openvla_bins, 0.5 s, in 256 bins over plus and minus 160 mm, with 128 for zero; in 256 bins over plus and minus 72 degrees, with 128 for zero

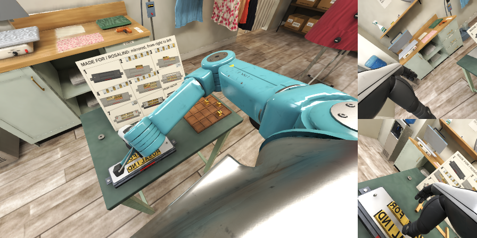R -162 100 495, -2 59 81, -69 -59 41, 70, tips 15 4 125, 24 89 125, 6 89 126. L -550 15 115, 0 62 79, 61 62 -49, 96, tips 15 12 123, 21 -106 124, 4 -106 125. Base. Head -38 52. Camera 519, 0 -62 -79

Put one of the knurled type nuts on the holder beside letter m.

154 102 149 128 132 133 107 128 141 128 128 116 128 128 117 127 128 128 128 128 128 128 255 128 128 128 128 128 128 128 128 128 128 128 128 128 128
